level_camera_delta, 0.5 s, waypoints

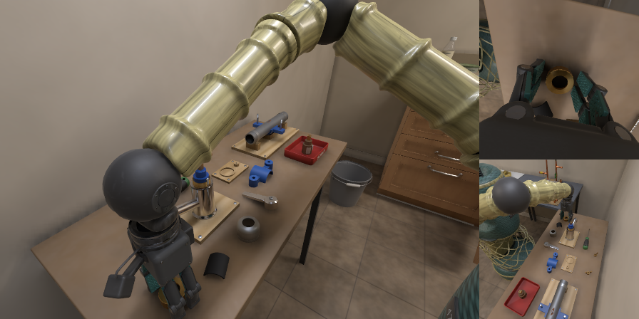R -115 400 224, 0 100 1, -74 -1 67, 61. Camera 1199, 0 52 86, 100 0 0

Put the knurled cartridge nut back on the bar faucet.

R500497501500500500475
